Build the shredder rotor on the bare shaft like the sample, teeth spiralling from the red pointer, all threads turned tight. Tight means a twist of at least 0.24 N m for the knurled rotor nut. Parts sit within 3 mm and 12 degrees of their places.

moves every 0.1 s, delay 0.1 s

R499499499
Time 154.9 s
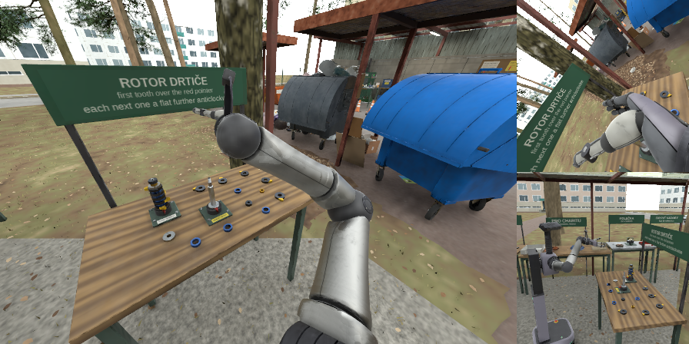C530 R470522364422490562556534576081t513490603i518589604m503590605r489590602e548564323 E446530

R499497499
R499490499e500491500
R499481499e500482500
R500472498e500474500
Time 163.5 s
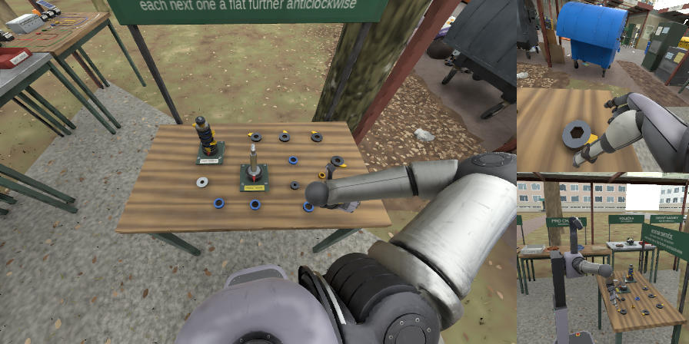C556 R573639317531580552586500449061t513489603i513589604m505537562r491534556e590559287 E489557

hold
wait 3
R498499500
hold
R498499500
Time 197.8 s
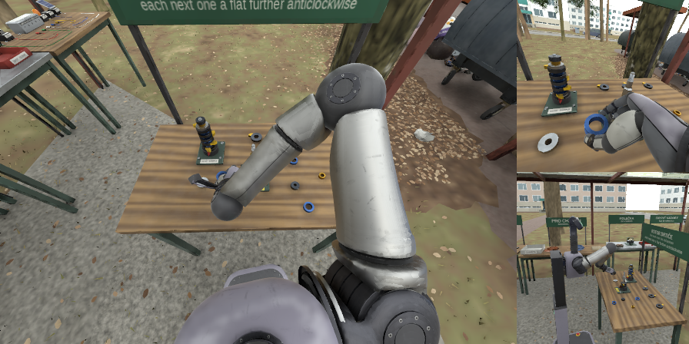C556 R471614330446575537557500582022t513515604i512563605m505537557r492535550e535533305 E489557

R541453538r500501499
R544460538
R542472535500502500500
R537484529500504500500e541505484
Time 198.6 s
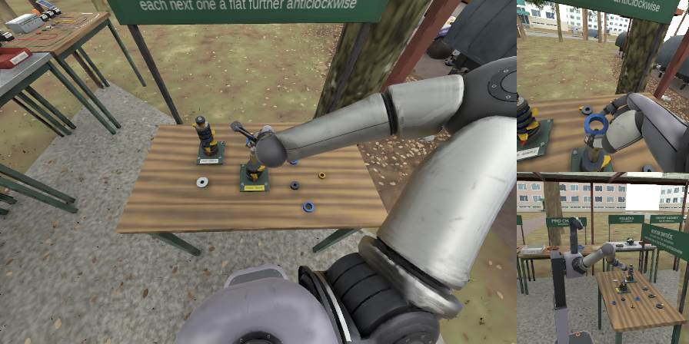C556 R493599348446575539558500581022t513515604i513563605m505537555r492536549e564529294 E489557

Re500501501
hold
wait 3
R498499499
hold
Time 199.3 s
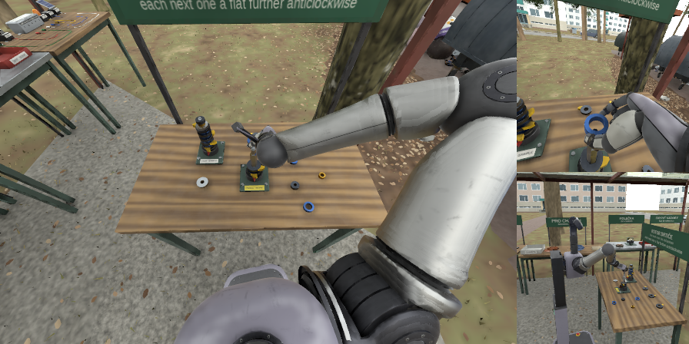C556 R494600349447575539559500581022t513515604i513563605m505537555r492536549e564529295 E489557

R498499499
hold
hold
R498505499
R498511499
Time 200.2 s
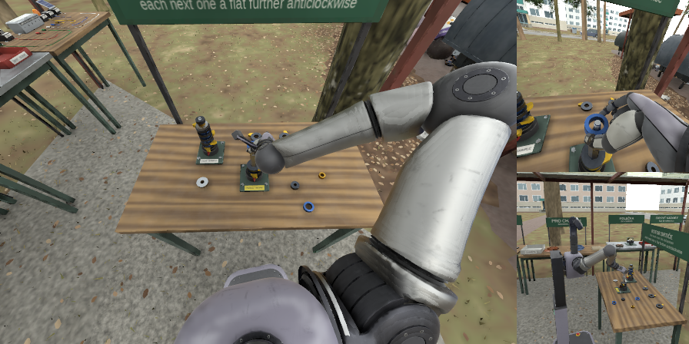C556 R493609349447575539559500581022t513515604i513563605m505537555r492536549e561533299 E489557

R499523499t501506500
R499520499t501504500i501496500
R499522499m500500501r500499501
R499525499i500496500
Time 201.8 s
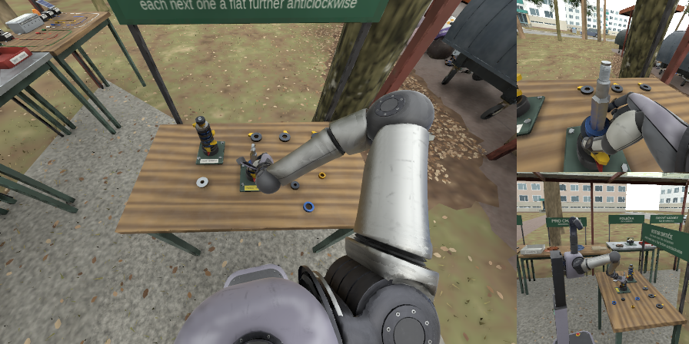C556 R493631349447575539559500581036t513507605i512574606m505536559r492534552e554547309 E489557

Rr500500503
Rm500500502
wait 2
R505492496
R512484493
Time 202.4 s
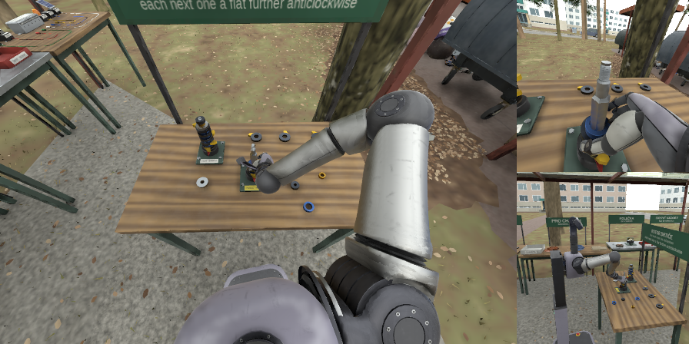C556 R493631349447575539559500581038t513505605i512574606m505536562r492534555e555547309 E489557

R522479494500501500500
R530479499500503500500t500494500i501506500e534489480
R537486510500505501500t500492500i501507500e536494480
R541494522500506501500i500506500e533500482
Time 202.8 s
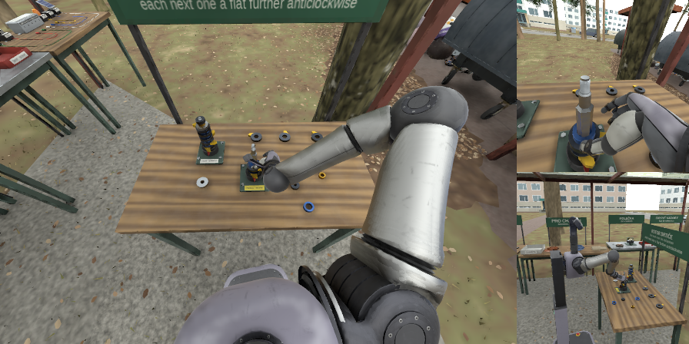C556 R500625348448575540560500580040t513503605i512575606m505536562r492534555e562543304 E489557

R544503535501508501500e524506488
R546509544501511501500e519511493
R545513551502513501500
R542515554502515501500
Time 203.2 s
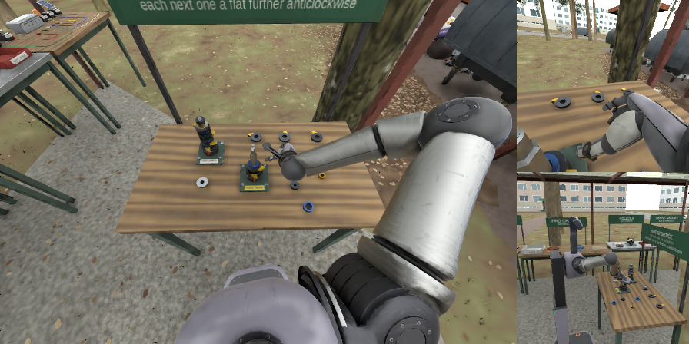C556 R517626361451574546569501573050t513497605i513582606m505536562r492534555e572546300 E489557

R539518556502517501500
R535519556502518501500
R528523554501516501500
R519525549501514501500
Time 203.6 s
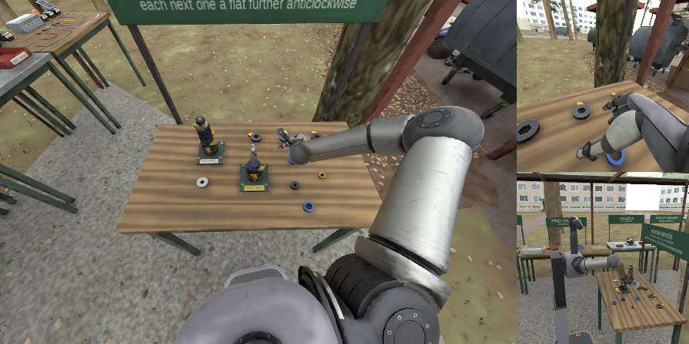C556 R530631378459573555580500560050t513497605i512582606m505536562r492534555e569550303 E489557

R509524539501509500500
R500520527501505500500
R497513514
hold
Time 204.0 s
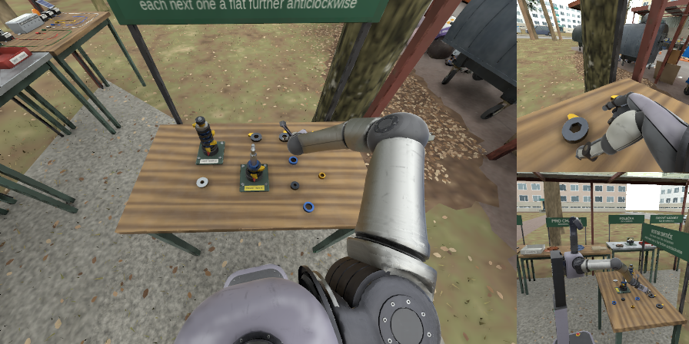C556 R535641394466572560587501549050t513497605i512582606m505536562r492534555e559560311 E489557

hold
hold
hold
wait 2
R500498499
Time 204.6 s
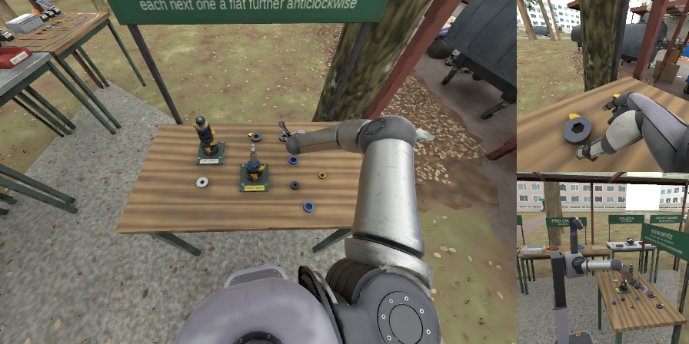C556 R535642395466572561587500549050t513497605i512582606m505536562r492534555e559561311 E489557

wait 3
R497505505500501500500t500503500i500497500
R495512511i500498500
R491520518t500509501i500492501m500500498r500500499
R489524521t500501500i500501500m499500500r500500501
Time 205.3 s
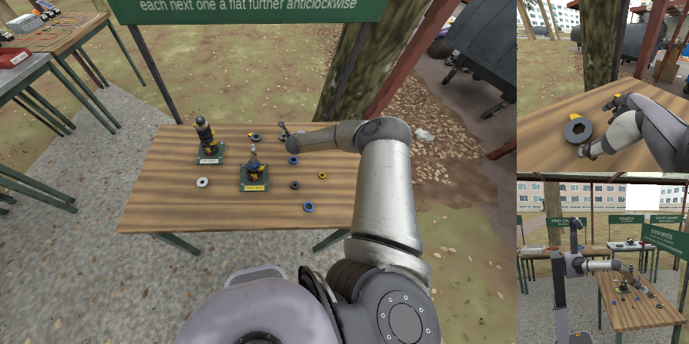C556 R534643397466572561588501548046t513499605i513579606m505536562r492534555e557562312 E489557

R489523519t500507500i500494500m500500499r500500499
R490518515t500500499i500502499m500500501r500500501
R494510508t500502499i500499499
R497504503t500502499i500499499
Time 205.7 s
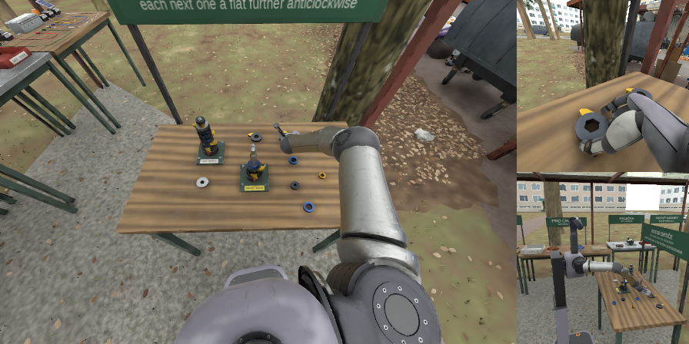C556 R531652404466572561588501548039t513504605i513576606m505536562r492534555e548573315 E489557

Rt500504500i500497500
Rt500505500i500495500
Rt499500500i500495500
Ri500501500
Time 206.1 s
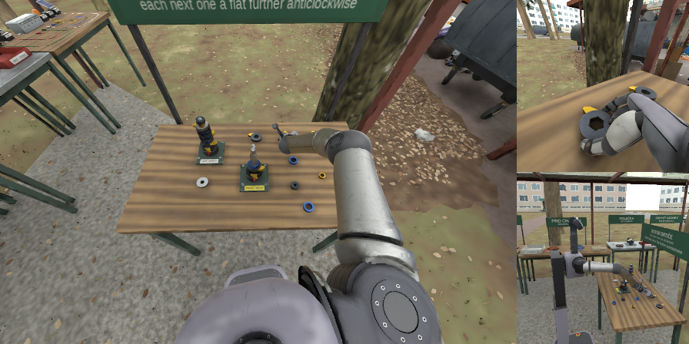C556 R530653405466572561588501548035t513507604i513573605m505536562r492534556e547573315 E489557

Rt500507500i500495500r500500499
Rt501515500i501488500m500500497r500500497
Rt501519498i501482498
R499497499t501517498
R499488498t501518498i502481498m500500497r500500498
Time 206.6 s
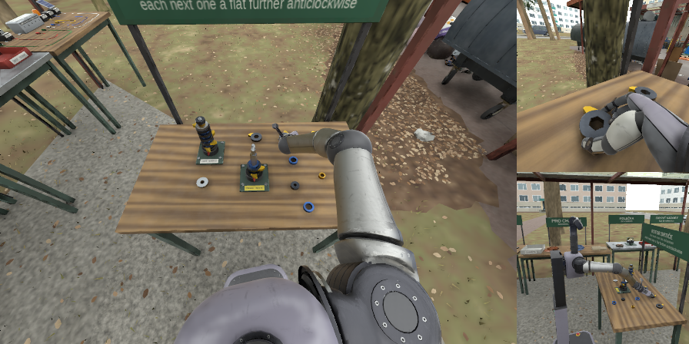C556 R530653405466572561588501548033t513509605i513572605m505537560r492534553e547573315 E489557

R497475496500502499500i502482498r500500498
R493458491500505499500m500500497r500500498
R488444483500509499500
R481439473500514500500m500500497r500500498
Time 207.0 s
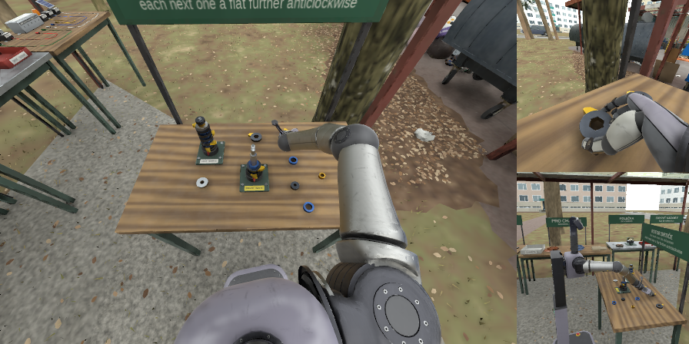C556 R529644403469572562589500545033t512509605i513571605m505537556r492534551e549563314 E489557

R474439463500518500500e498456492
R469444456500521500500
R465447452500522500500m500501498r500501498
R464451449500521499500
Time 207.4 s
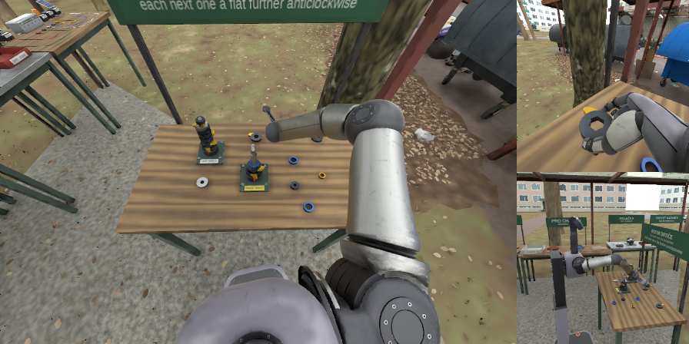C556 R521623391483572567597500525033t512509605i513571605m505537554r492534549e547549311 E489557

R463453447500520499500
R462456445500519500500
R461459444501519500500t502518498i501482498r500501499
R460463443501518500500
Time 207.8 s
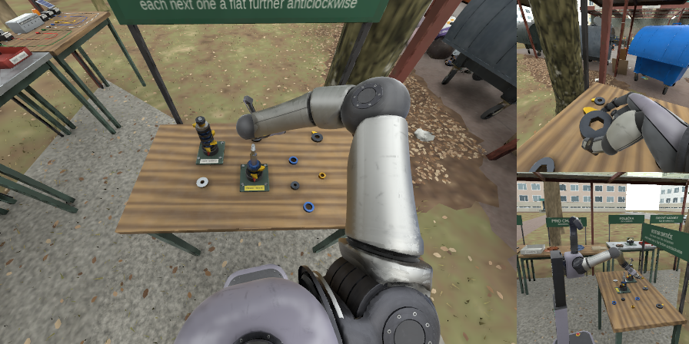C556 R509608373499572570600500501033t512508605i513571605m505538553r492535548e539539309 E489557

R460468443500518499500e460479488
R464477448499516500500e456477483
R469488456499514500500e455479481
R478500469500510500500e463487484
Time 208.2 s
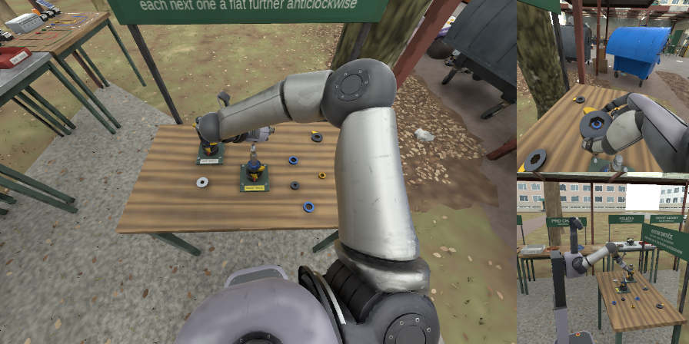C556 R497598355513572568598500481033t512508605i512571605m505538553r492536547e525532304 E489557

R487508481500506500500e475497492
R494508491500503500500e487501497
hold
hold
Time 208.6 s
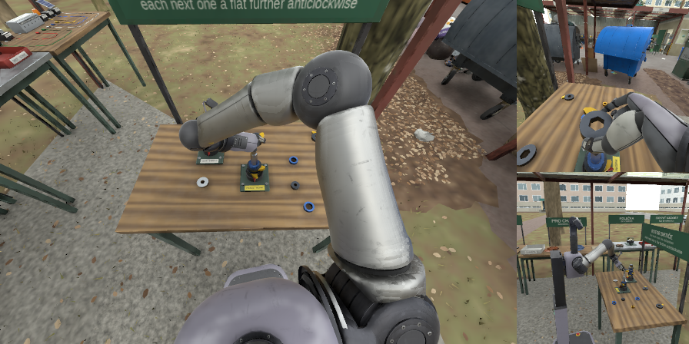C556 R493600349518572567596500474033t512508605i512571605m505538553r492536547e519531301 E489557

hold
hold
R499506499
R500515499
R500526499
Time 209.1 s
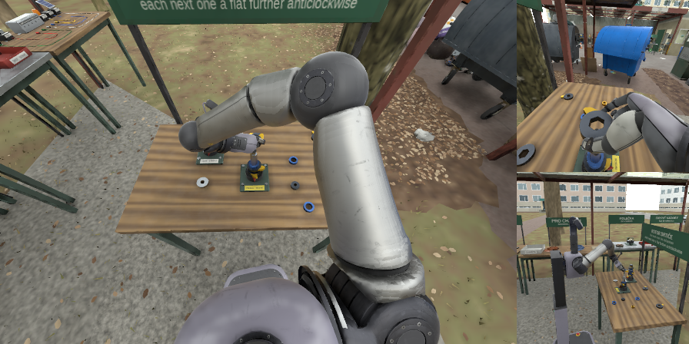C556 R493601349518572567596500474033t512508605i512571605m505538553r492536547e518532302 E489557

R500532499
R500529499
R499524499
R499519498
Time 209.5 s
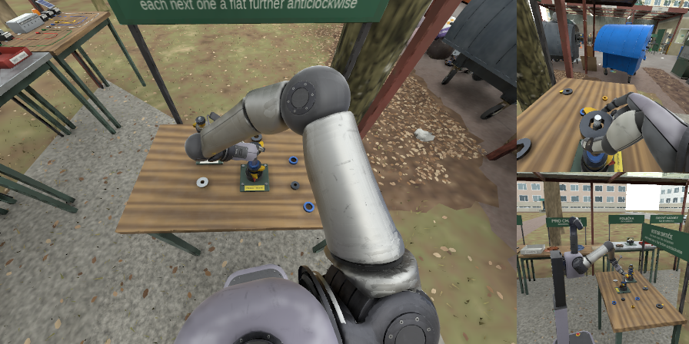C556 R493612349518572567596500474033t512508605i512571605m505538553r492536547e515538305 E489557

R500519498
R500523498
R500528499
R499529499
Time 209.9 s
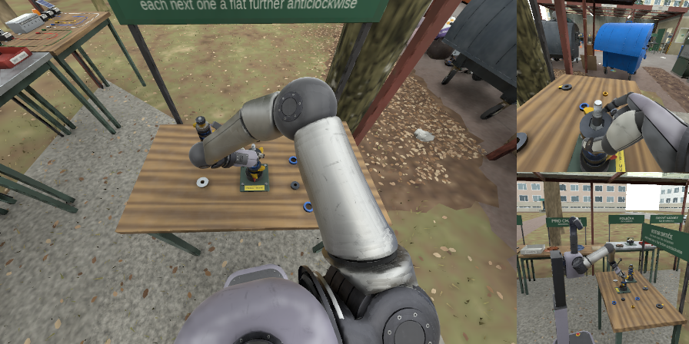C556 R493619349518572567596500473033t512508605i512571605m505538553r492536547e513543307 E489557

R500526499t502514499i501487499
R500517499t501505500i501495500
Rt500499500i500501500
Rt500498500i500502500
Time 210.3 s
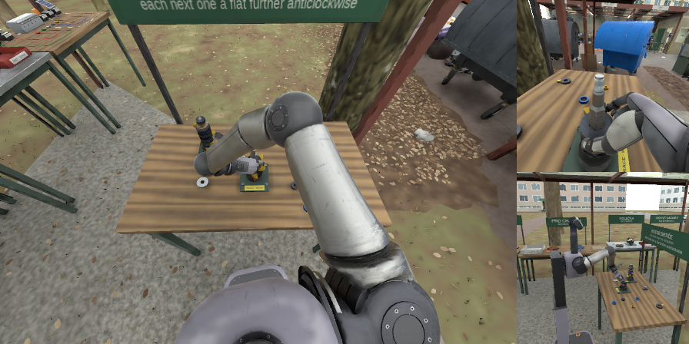C556 R493628348518572567596500474034t512508605i512571605m505538553r492536547e511547308 E489557

Rt500497500i500503500
Rt500496500i500504500
Rt500491500i500508500m500499504r500499504
Rm500500505
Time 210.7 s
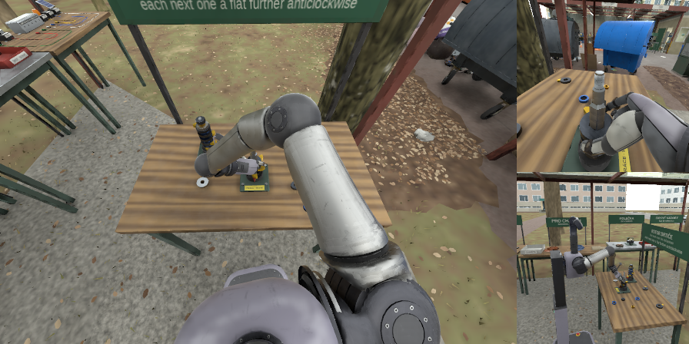C556 R493628348518572567596500474043t512502605i512578605m505537553r492535548e511547308 E489557

Rm500500505r500499505
Rm500500505r500499505
Rm500500504
Rm500500504
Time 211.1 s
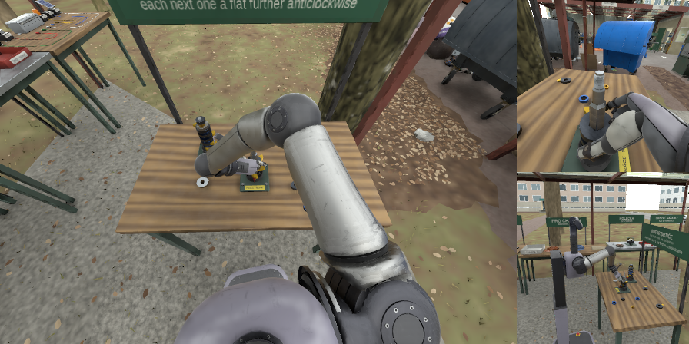C556 R493628348518572567596500474050t512497605i512582605m505537560r492534554e511547308 E489557

Rr500500501
Rr500500501
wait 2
R499492492
R499485485500501500500
R502480475500503500500
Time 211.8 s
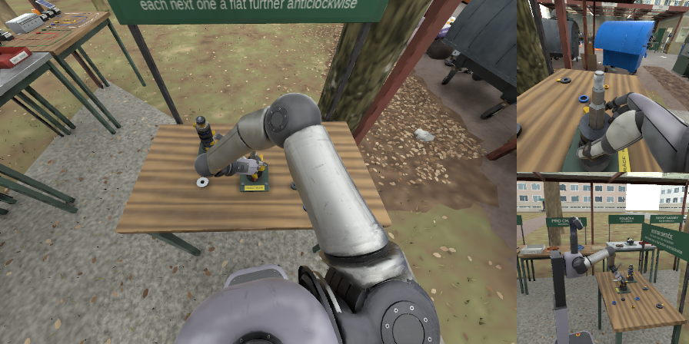C556 R493627347518572567596500473050t512497605i512582605m505537562r492534555e511545307 E489557

R508481468500504500500t501504500i501496500
R519488463499507500500i501495500
R530496460499509500500t500504500i500495500
R540506457499511500500t500504500i500496500
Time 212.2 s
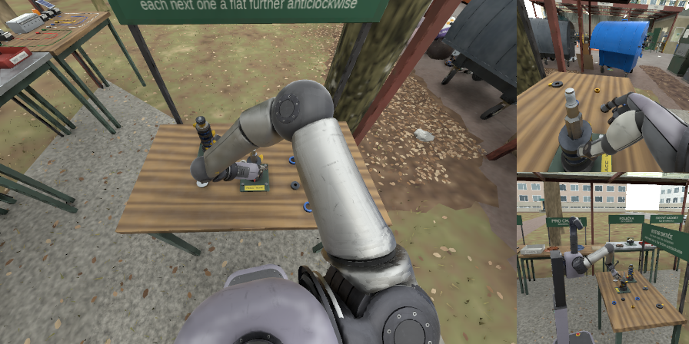C556 R497621336522572565595500468044t513500605i513577605m505537562r492534555e516539306 E489557

R546514456498511500500t500504500i500497500
R550519456498511501500t500502500i500497500
R551521457498510501500t500508500i500491500m500500498r500500499
R551522457498510501500t500501500i500497500m500499500r499500500
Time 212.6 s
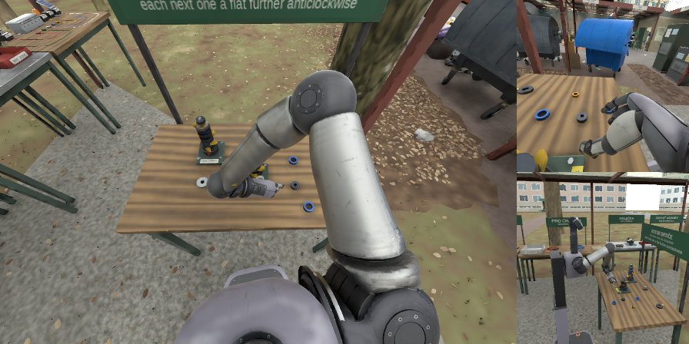C556 R513626321529574561590500456038t513504605i513573605m505537562r492534555e523538307 E489557

R550523458497511501500i500502500r500500501
R547524464497511501500m500500501r500500501
R542524471497510501500
R532522483498507501500
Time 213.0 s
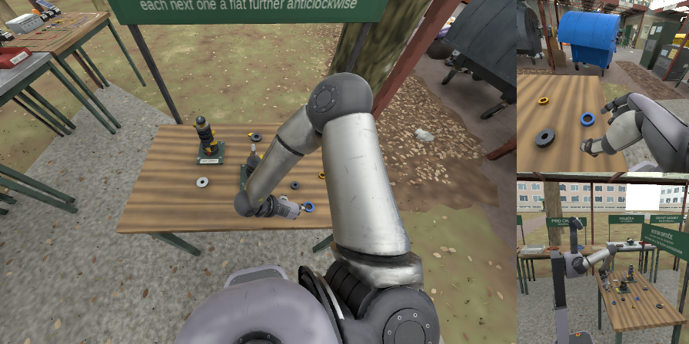C556 R530635307535576555584500446037t513505605i513573605m505536562r492534556e530542310 E489557

R522519493499505500500
R511512499
hold
hold
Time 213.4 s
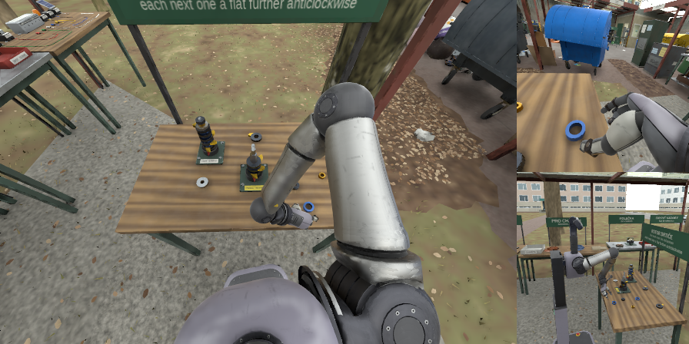C556 R538641304538576552581500441037t513505605i513573605m505537562r492534556e532546312 E489557

hold
R503506505t500503500i500497500
R506513510i500496500m500500499r500500499
R510520515i500498500m500499500
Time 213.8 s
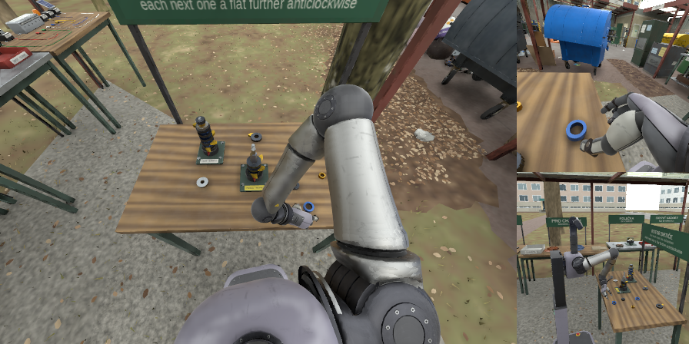C556 R539642306538576552581500441036t513506605i513572605m505537562r492534556e532546312 E489557

R512524518t500503500i500497500m500500499
R512523517t500506500i500494500m500500498r500500498
R510519514t500501500i500498500m500501500r500500501
R506511508t500506499i500493499m500500499r500500499
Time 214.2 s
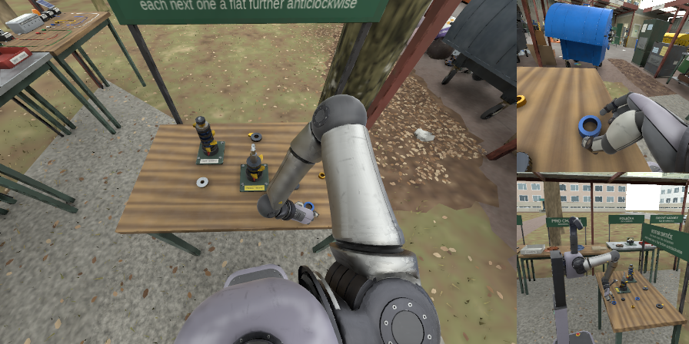C556 R543651312538576552581500441028t513511605i513566605m505537561r492534554e533553314 E489557

Rt500504500i500495500m500500502r500500501
Ri500495500
Rt500504500i500496500m500500501
Rt499500500i500499500
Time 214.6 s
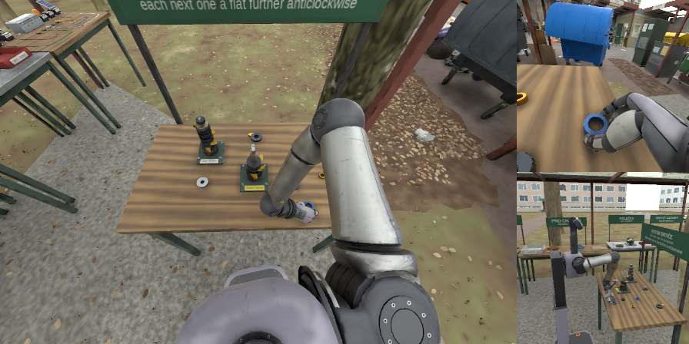C556 R544653313538576552581500441023t513514605i513562605m505537562r492534555e533554314 E489557

Rt500504499i500496499m500500499
Rt500506499i501494499m500500497r500500497
R499498499t500507499
R498489499i500494499m500500497
R497477500500499500500i500494499m500500497r500500498
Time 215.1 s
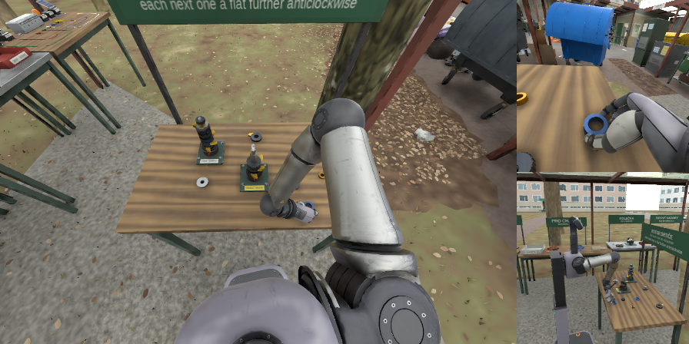C556 R544652313538576552581500441021t513515604i513561605m505537560r492534553e534553314 E489557

R492460504500496500500r500500498
R485447507500493500500m500500497r500500498
R476441513500488500500
R467441517500484500500
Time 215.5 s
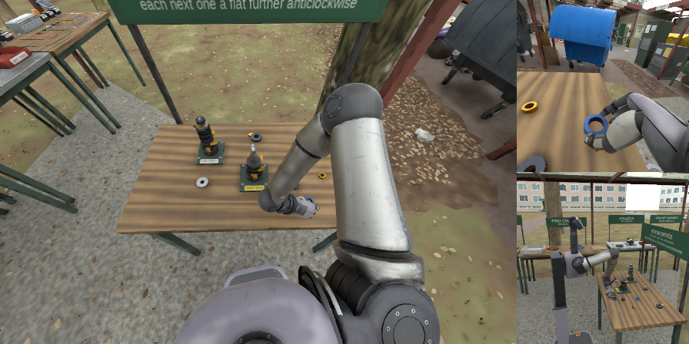C556 R540638315535577554584500445021t512515604i512561605m505537556r492534550e536539309 E489557

R460444522500479500500r500501499
R456448526500475500500
R454452529500471500500
R453455531500468500500
